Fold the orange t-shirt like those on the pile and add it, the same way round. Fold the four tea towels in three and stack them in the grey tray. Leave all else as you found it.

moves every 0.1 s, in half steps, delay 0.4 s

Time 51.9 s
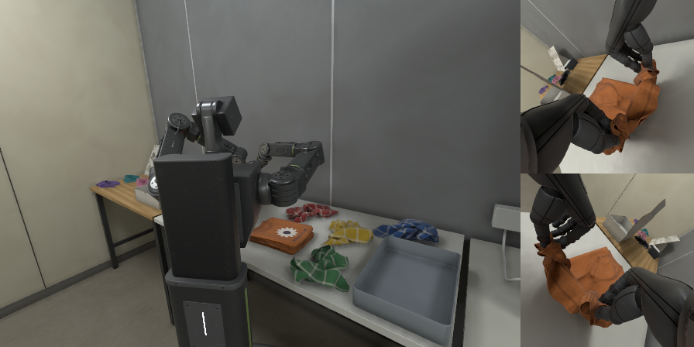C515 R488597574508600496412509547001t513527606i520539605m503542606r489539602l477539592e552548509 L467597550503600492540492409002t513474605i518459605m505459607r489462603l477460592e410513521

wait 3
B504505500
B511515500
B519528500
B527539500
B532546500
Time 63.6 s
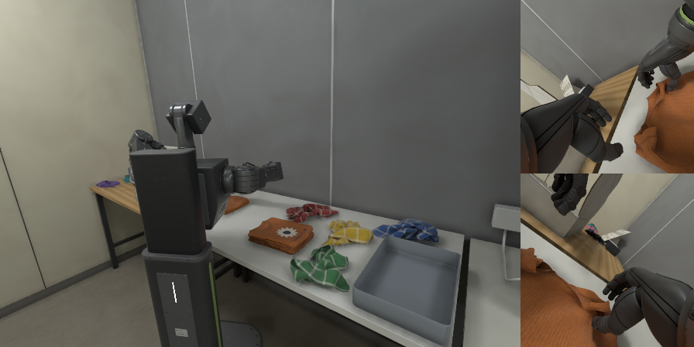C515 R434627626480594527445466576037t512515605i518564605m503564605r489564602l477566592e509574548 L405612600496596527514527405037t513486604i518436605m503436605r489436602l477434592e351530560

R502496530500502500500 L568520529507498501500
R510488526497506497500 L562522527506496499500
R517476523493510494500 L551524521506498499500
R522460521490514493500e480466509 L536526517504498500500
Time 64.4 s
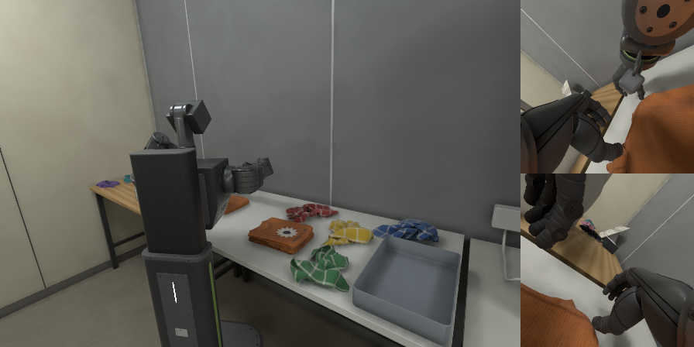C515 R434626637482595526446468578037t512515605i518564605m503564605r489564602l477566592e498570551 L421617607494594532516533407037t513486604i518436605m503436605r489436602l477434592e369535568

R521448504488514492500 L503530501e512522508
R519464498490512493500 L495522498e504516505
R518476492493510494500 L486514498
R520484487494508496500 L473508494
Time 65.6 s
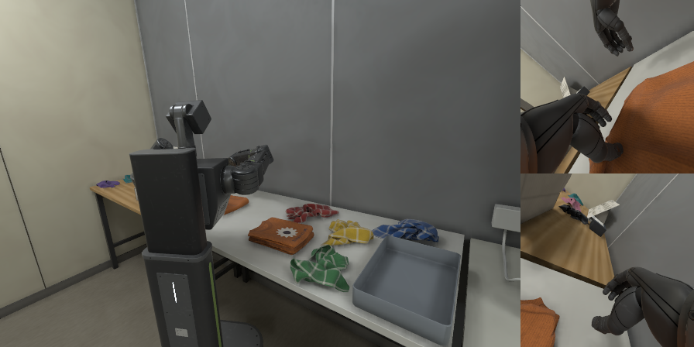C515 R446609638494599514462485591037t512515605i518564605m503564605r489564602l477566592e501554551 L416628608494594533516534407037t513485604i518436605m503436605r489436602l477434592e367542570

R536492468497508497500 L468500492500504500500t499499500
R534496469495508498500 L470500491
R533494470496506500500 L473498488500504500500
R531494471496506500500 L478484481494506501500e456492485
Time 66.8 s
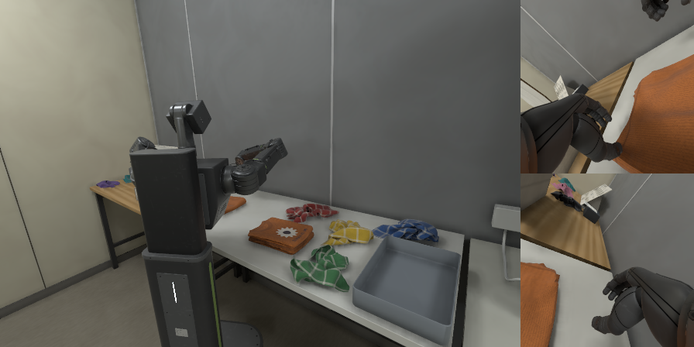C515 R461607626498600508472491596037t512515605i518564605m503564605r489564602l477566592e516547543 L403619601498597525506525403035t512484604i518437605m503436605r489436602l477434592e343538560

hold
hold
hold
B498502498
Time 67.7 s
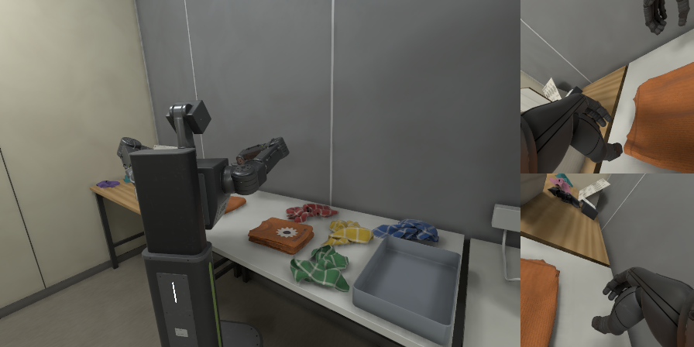C515 R463607624498600507475493596037t512515605i518564605m503564605r489564602l477566592e517546541 L403611598500599517500517401036t512485604i518437605m503436605r489436602l477434592e336537555

B462544450
B458548445
B456552442
B455553440
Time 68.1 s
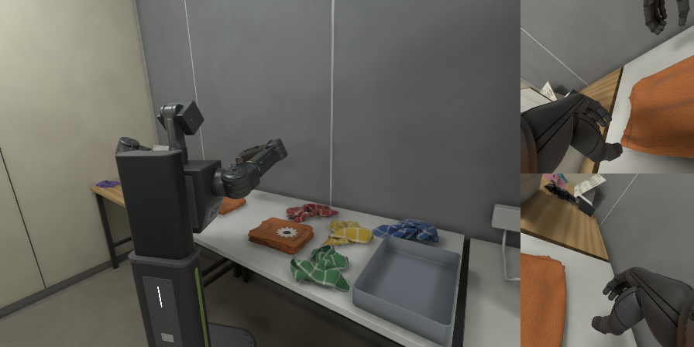C515 R464607613498600507483493598037t512515605i518564605m503564605r489564602l477566592e509546523 L402611592501599517491517402036t512485604i518437605m503436605r489436602l477434592e330537556

B456552441
B457550444
B460546448
B464541452
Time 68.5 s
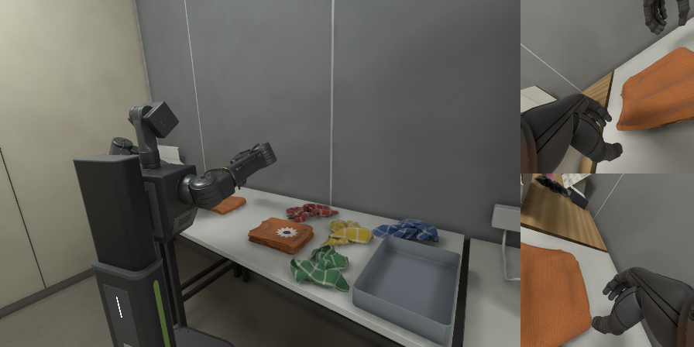C515 R463607595499600507497493600037t512515605i518564605m503564605r489564602l477566592e497546503 L399611583504599517477517404036t512485604i518437605m503436605r489436602l477434592e324537557

B470535459
B475529468
B482520477
B489511486
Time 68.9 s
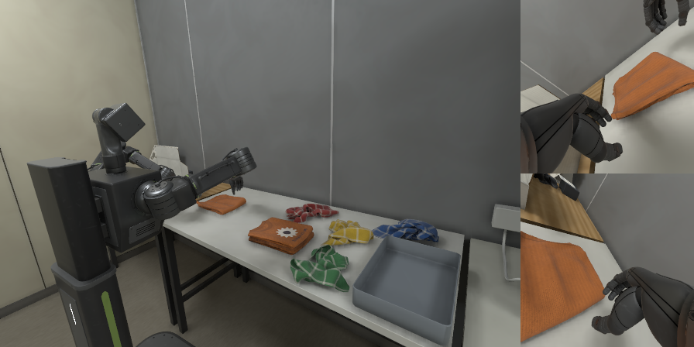C515 R458607574501600507514493599037t512515605i518564605m503564605r489564602l477566592e477547478 L393611573507599516462517409036t512485604i518437605m503436605r489436602l477434592e315537560

hold
hold
hold
hold
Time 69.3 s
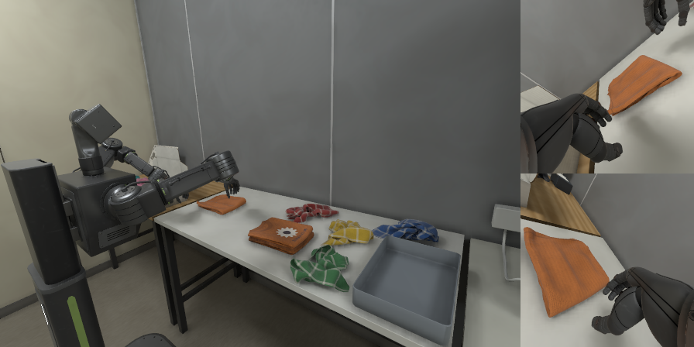C515 R454607563501600507523493597037t512515605i518564605m503564605r489564602l477566592e463547465 L389611568508599515453517413036t512485604i518437605m503436605r489436602l477434592e311537563

hold
hold
hold
hold
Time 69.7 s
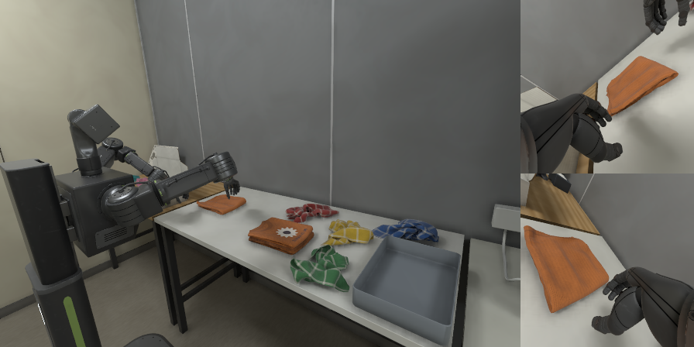C515 R455607562501600507524493597037t512515605i518564605m503564605r489564602l477566592e462547464 L390611568508599515452517414036t512485604i518437605m503436605r489436602l477434592e310537563

R496502506500502500500t500496500i500504501m500504500r500504500l500504500 L511500510498508501500t500505500i500495500m500495500r500495500l500496500e497514503
R492504512500504500500t500490500i500509501m500510500r500510500l500510500 L522500525497514503500t500510500i500489500m500489500r500489500l500492500e492526508
R488506523498506501500t500489500i500511500m500511500r500511500 L535502544497520503500t500511500i500489500m500489500r500489500l500492500e490538511
R487510530498506501500 L545502557497524503500e495546513
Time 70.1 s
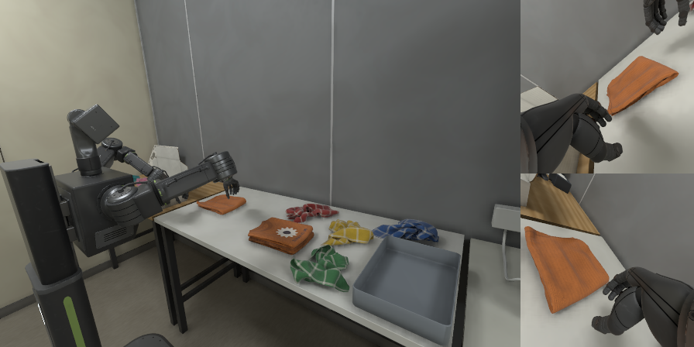C515 R454607562501600507524493597037t512515605i518564605m503564605r489564602l477566592e462546464 L389611568508599515452517414036t512485604i518437605m503436605r489436602l477434592e310537563

R486512537498506501500l500502499 L553502566496524502500e506544513
R485514540498506501500i500501500 L559502572495524502500l500498500
R484514542498506501500 L562504575495524502500l500498499
R482516543498506501500 L565504576496524502500l500498499
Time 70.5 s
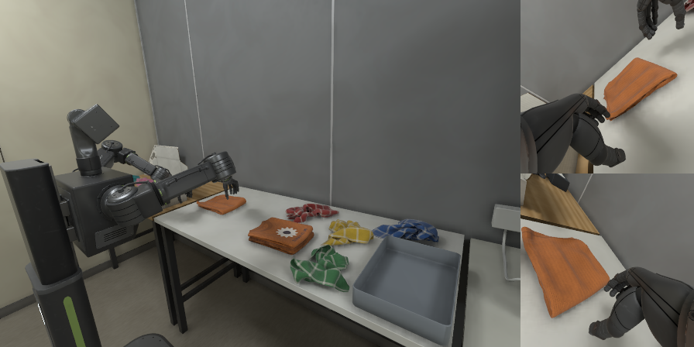C515 R453608564501600506526494596055t512506605i518574606m503573605r489574602l477576592e461547466 L393612572507599513446515417056t512495604i518426605m503426605r489426603l477426592e309540564

R481518541498506501500 L565504576496524502500
R481518541499506498500 L561506573496524502500e557520505
R482520539499506498500 L555508565497524503500e554524504
R483522536500506500500 L549510557497524503500e554524502
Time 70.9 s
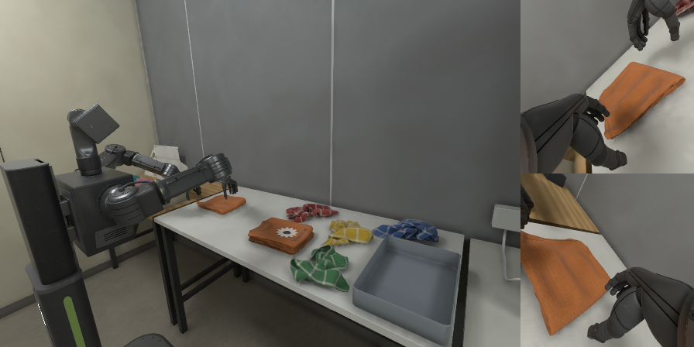C515 R451610571501600505530495595060t512503605i518576605m503575605r489576602l477574592e456549472 L402613584506599509435511425060t512497604i518425605m503425605r489424602l477425592e311545565

R483526531500506500500 L543514549498522501500
R484530529500506500500 L538520542498518501500
R485536526500506500500 L535532535499514503500
R485540524 L531540530499512503500
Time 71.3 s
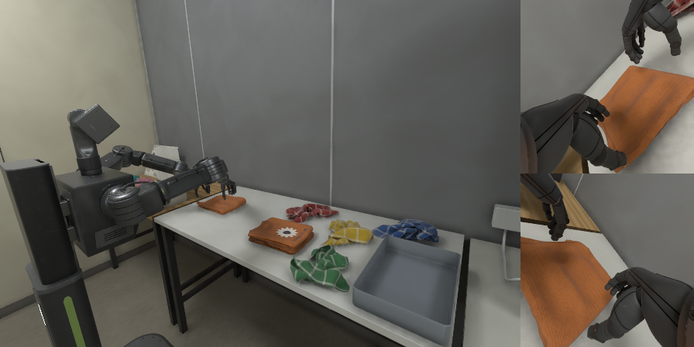C515 R448613578501600503533496594060t512503605i518576605m503575605r489576602l477574592e450553480 L411614595505600505425507434060t512497604i518425605m503425605r489424602l477426592e319547566

R487542521500504500500 L524544524497512503500
R491540515500504500500e468552521 L517542519499512503500
R494536507e478550514 L510536509499508503500
R497532499e488544508 L503532503
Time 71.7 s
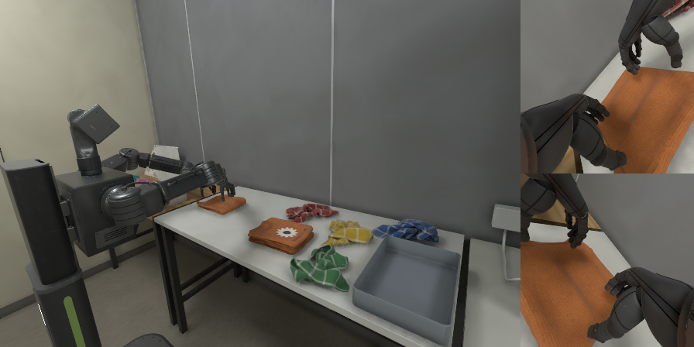C515 R445620583501600503536497593060t512503605i518576605m503575605r489576602l477574592e442560486 L418619603504600503418504443060t512497604i518425605m503425605r489424602l477426592e329553566

R498528496e491536504 L501528497
R500524496e492532506 L501524497
R500520496e493528503 L501520497
R500516496 L498516496
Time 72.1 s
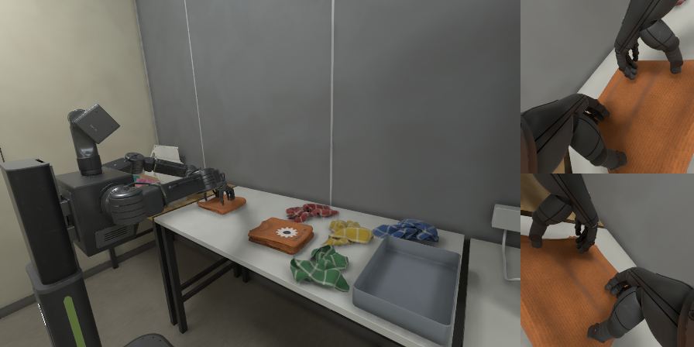C515 R444626586501600502538498593060t512503605i518576605m503575605r489576602l477574592e439567489 L420626606502600501415502447060t512497604i518425605m503425605r489424602l477426592e333558566

L498510496
R498504496
Lt501500500
hold
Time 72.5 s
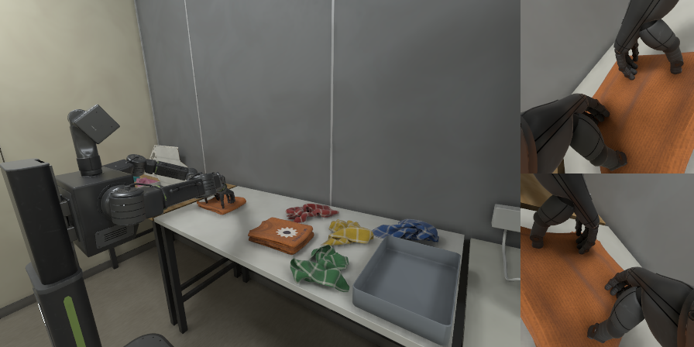C515 R444630586501600502538498593060t512503605i518576605m503575605r489576602l477574592e438571489 L420630606502600501415502447060t512497604i518425605m503425605r489424602l477426592e334560566

hold
Rt501499500
hold
R500498496 L500498496t500500501
R498498486 L498498486
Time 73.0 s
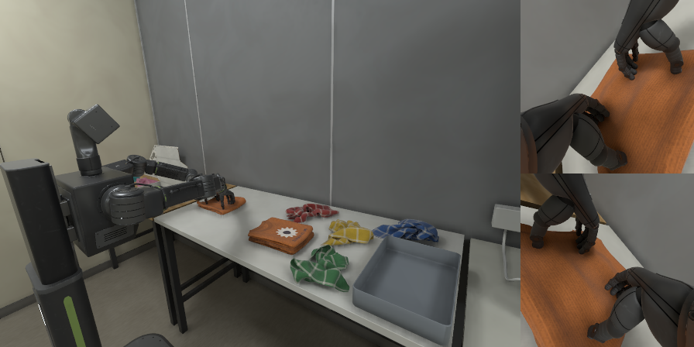C515 R444630586501600503538497593060t512503605i518576605m503575605r489576602l477574592e438571489 L420630606502600501415502447060t513497604i518425605m503425605r489424602l477426592e334561566

R495498474 L493498475
R490498458 L489498461
R488498448 L486498449t500501500e486478502
R484498439 L484498439
R482500431 L483498433
R482500429 L482498429t501500500i500503500m500501500r500504500l500501500
R482500429 L482500429t500494500i500506500m500503500r500506500l500504500
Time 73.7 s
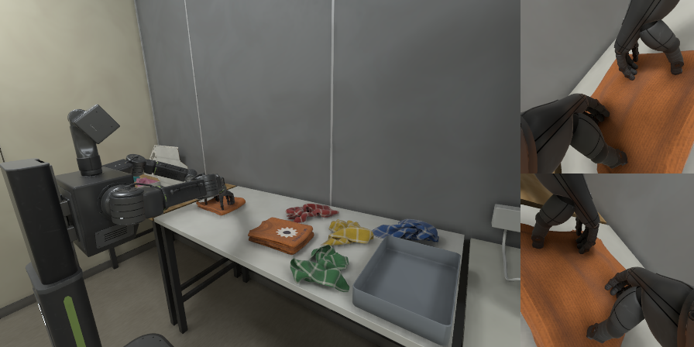C515 R443630583501600503538497593060t513503605i518576605m503575605r489576602l477574592e442570486 L419630603502600502415503447059t513496605i518425605m503425605r489424602l477425592e333560566

R481500432t500500499 L481500434t501488500i500508500m500504500l499503500
R483498437 L483500437t500490500m500504500r500505500l499502499
R485498447e526490471 L485498447t500495499i500505500m500504500r500505500l499502499
R489498457t499499500e519490478 L489498457t500498499i500505500m500506500r500508500l500505498e489496500
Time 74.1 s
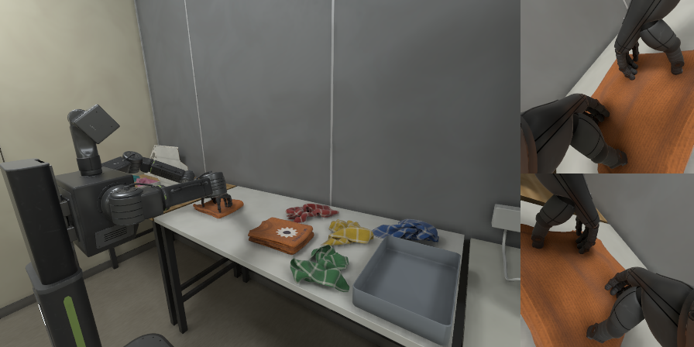C515 R440630572501600503538497593060t513503605i518576605m503575605r489576602l477574592e453567478 L417630592502600502415503447058t513496605i518426605m503425605r489426602l478427592e328556567

R491500471 L493498470m500506500r500507500l500506499e500498500
Li500503500r500506500l500505500e500496500
Li500502500m500503500r500505500l500504500
Li500502500m500502500l500503500
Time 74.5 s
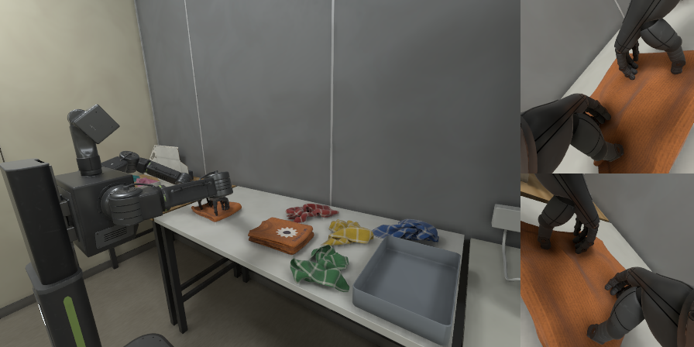C515 R438630564501600503538497593060t513504604i518576605m503575605r489576602l477574592e457566473 L414630584502600502415503447043t512486605i518433605m503429605r489432602l477432593e325556567

Lm500502500
Rt500500501 Lr500502500l500502500
Li500501500m500501500
Lm500501500l500502500
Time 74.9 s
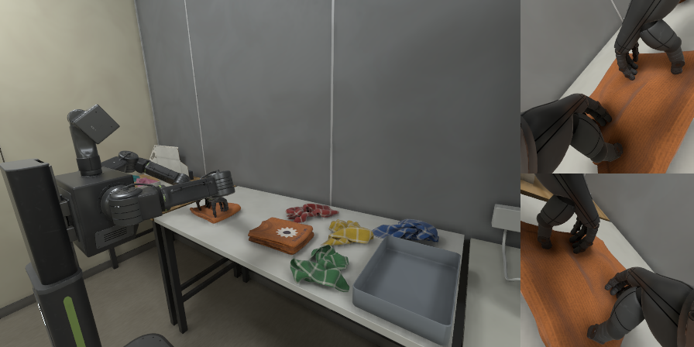C515 R437630560501600503538497593060t512503604i518576605m503575605r489576602l477574592e459565471 L414630580502600501415503447037t512486604i518437605m503435605r489440602l477439592e324555567

Rt500499500 Li500501500m500501500r500501500
Li500501500
Rt500501500i500498500m500499500r500496500l500499500 Lm500501500
Rt500508500i500495500m500497500r500494500l500497500 Lt500499500r500501500
R500498496t501513499i500492500m500495499l500498500 L498500496i500501500l500501500
R496498486t501510500r500496500l499499499 L496500486
R494498476i500495500m500495500r500495500l499497499 L493500475
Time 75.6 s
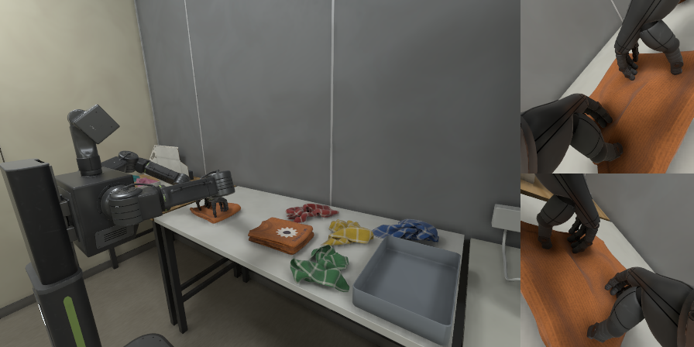C515 R437630560501600503538497593059t512504605i518576605m503575605r489575602l477574592e459565471 L414630580502600501415502447034t512486604i518439605m503438605r489444602l477442592e324555567

R490500463t500502500i500496500m500495501r500493500l499495498 L489498461m500501500
R488500453i500496500m500495501r500493500l499495498 L487498451
R486500443m500495500r500494500l499496499 L485498441498500501500r500501500e496496500
R483500437i500497500r500495500l500497500 L482498436i500501500
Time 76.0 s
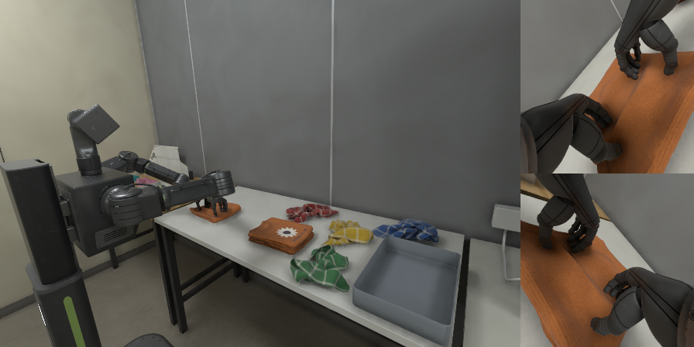C515 R437630559501600503538497593042t513514605i518568605m503570605r489568602l478568594e460564470 L413630579502600501415502447033t512485604i518440605m503439605r489445602l477443592e324555567

R482500431m500497500r500496500l500497500 L480498430499500503500l500501500
R481500428i500498500r500497500e523492463 L478500427
R479500424m500498500r500498500l500498500 L477500423499500503500t500499500
R478498422t500501500i500498500m500498500r500498500l500498500 L477500418
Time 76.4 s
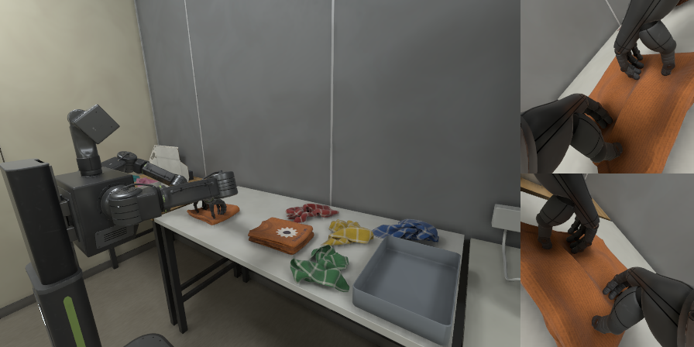C515 R435630552501600503538497593037t513516605i518565605m503565605r489561602l477562592e462564467 L411630572502600501415502447032t512484604i518440605m503439605r489445602l477443592e322556567

R478498420 L477498418
R478500420 L477498418m500501500e511502500
R478500422i500499500m500498500r500499500l500498500 L477498418499502503500r500501500
R480500426i500499500r500499500 L476500421
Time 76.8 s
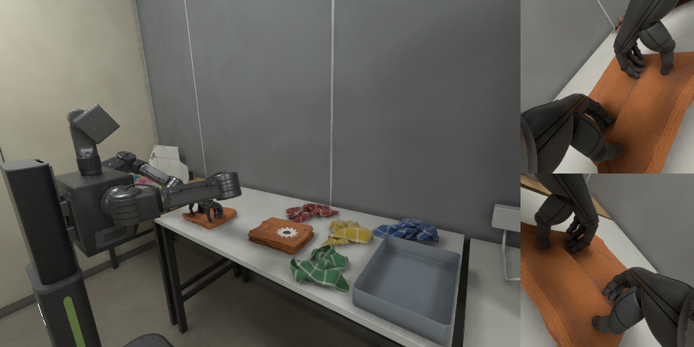C515 R432630541501600503538497593035t513516605i518563605m503563605r489557602l477559592e466563461 L408630560501600501415501447031t512484604i518441605m503439605r489446602l477444592e321556567

R482500429t500501500e513498466 L478500427i500501500l500501500
R481500434i500499500r500499500 L480500430498500501500
R482500440i500499500m500499500r500499500l500499500 L483500437
R485500446i500498500 L484498444498500501500
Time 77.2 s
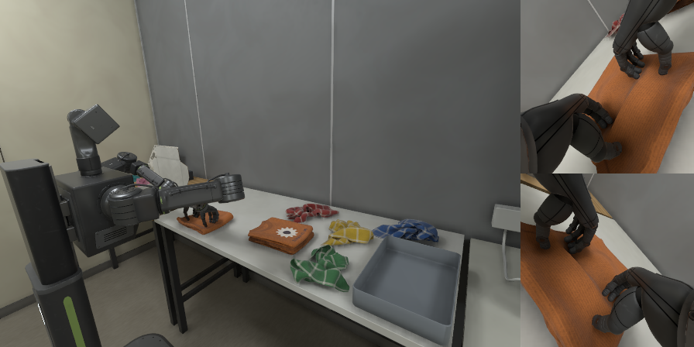C515 R429630528501600503538497593032t513517604i518561605m503561605r490556602l477557592e470564454 L404630547500600501415500447030t512484604i518441605m503440605r489446602l477444592e322556567

R486500454t500501500r500499500 L485500452499500503500
R490500463m500499500r500499500l500499500 L487500462t501499500
R494500476 L491500475
Rt500501500i500499500m500499500r500499500l500499500
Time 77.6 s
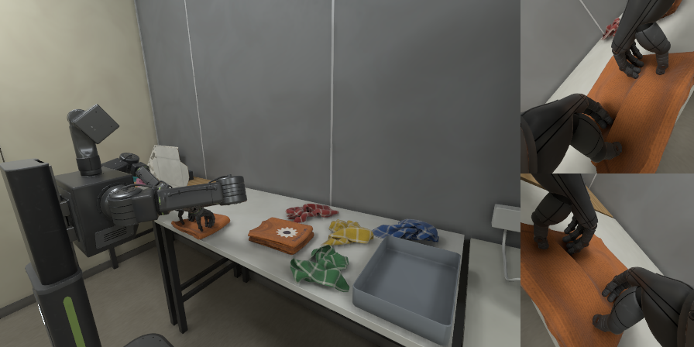C515 R426630518501600503538497593030t513518604i518561605m503560605r490555602l477556592e472564448 L401630537500600500415500447030t512484604i518442605m503440605r489446602l477445592e325558567

R498500495m500499500r500499500
Rl500499500 Lm500501500
Rt500501500i500499500m500499500r500499500 L499498498
Rm500499500
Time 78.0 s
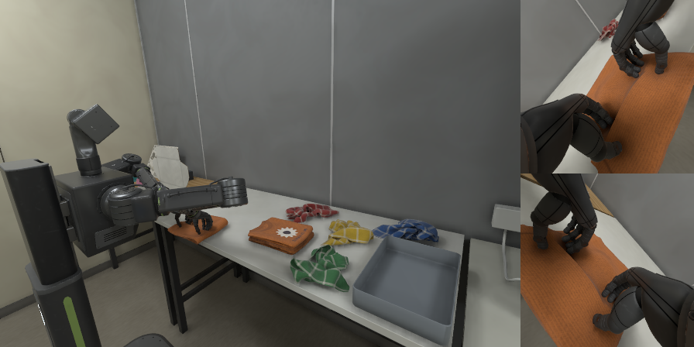C515 R425630512501600503538497593028t513519604i518559606m503559605r490554602l477555592e473565444 L400630531499600500415499447029t513483604i518442605m503440605r489446602l477445592e328559567

Rl500499500
Ri500498500m500499500r500499500 Lr500501500
R498500501t500501500m500499500
hold
Rm500499500r500499500l500499500
R500500500t500501500m500499500
Ri500499500
Rt500502500m500499500r500499500l500499500 Li500501500
Ri500498500
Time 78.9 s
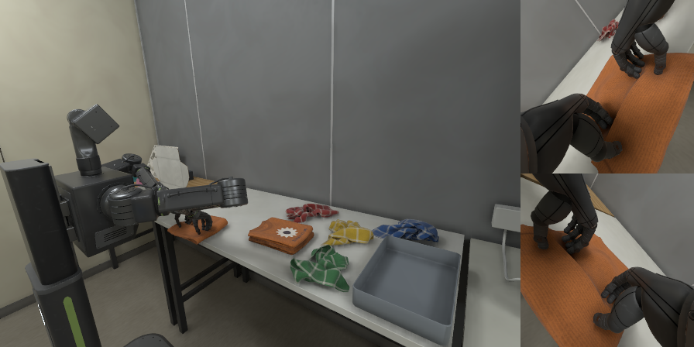C515 R425630512501600503538497593025t513520604i518557606m503557605r490552602l477553592e473565445 L400630531499600500415499447029t513483604i518442605m503441605r489447602l477445592e328559567

Rm500499500
R497500497t500502500m500499500r500499500l500499500 L498500496l500501500
R495500494 L495500494e505496498
R491500489t500502500i500498500m500499500r500499500l500499500 L493500490
R486500484m500498500r500499500l500499500 L490498487
R486498482r500499500 L487498486
R486500484t500502500i500498499r500498500l500499500 L488500488
R490496487m500499500l500499500 L491498489
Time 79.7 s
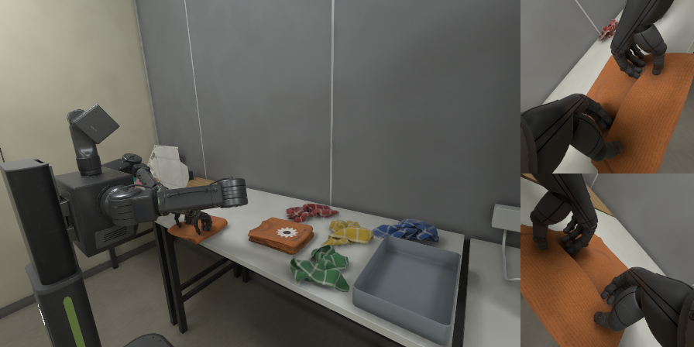C515 R424631512501600503538497593021t512522605i518556606m503555605r490550602l477551592e473565445 L399630530499600500415499447028t513483604i517443605m503441605r489447602l477446592e329559567

R491492491m500499500l500499500e499492503 L494492492
R493486494l500499500e500482504 L496484495
R497478497i500499500e498470505 L497476497e497490497
R497474497m500499500e498464505 L497474497e492482501
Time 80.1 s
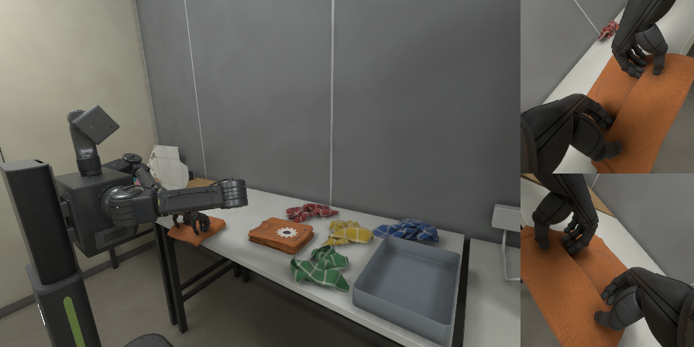C515 R423630510501600503538497593018t513523605i518554605m503553605r490548602l477550592e473566444 L398630528499600500415499447028t513483604i517443605m503441605r489447602l477446592e329559567

R497474497t500501500i500499500e498460505 L497474497t500501500i500495500m500497500r500490500l501491500
R497478497t500499500i500502500m500503500r500508500l500507500 L499478498t500506500i500489500m500491500r500484500l501487500
Rt500493500i500508500m500509500r500514500l500512500 L499488498t500512500i500485500m500486500r500481500l500481500
Rt500487500i500513500m500511500r500518500l500516500 Lt500513500i500486500m500486500r500486500
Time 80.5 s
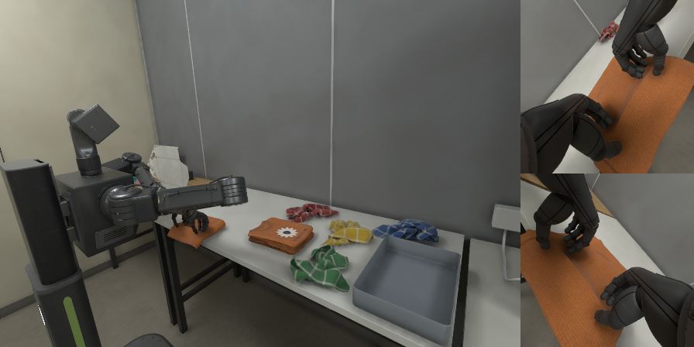C515 R422628509501600503538497593016t513524605i518553605m503553605r490547602l477549592e473564445 L397628528499600500415499447028t513483604i517443605m503441605r489447602l477446592e328558567

Rt500484500i500515500m500513500r500519500l498518500 Lr500491500
Rt500484500i500516500m500515500l500514500 Lm500496500l500496499
Rr500510500l501509499 Li500499500
Rm500508500
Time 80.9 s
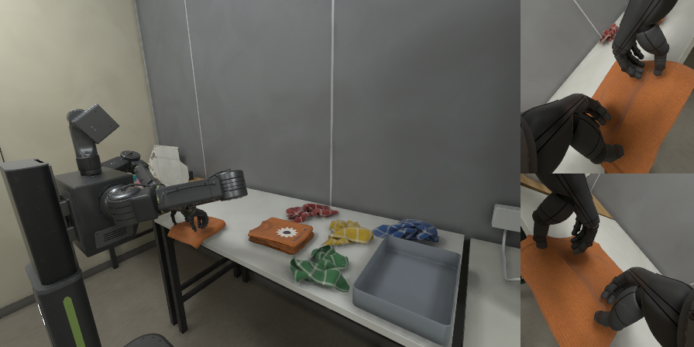C515 R421625509501600503538497593029t513519605i518560605m503560605r490560602l477560592e472558445 L397625528499600500415499447052t513493604i518428605m503428605r489428603l477426592e328555567

Rl501502499
Rl500501500
L497500499
hold
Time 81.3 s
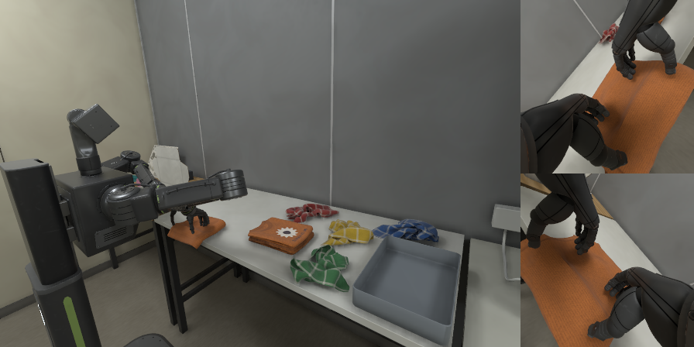C515 R422625509501600503538497593058t512504605i518575605m503574606r490574602l477574592e472558446 L397625528499600500415499447060t513497604i518424605m503424605r489424603l477423591e328555567

Rl500501500
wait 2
R499496498 L500496500
R499486498e500486500 L500486500e498486501
R500470500e500470500 L500470500e498470501
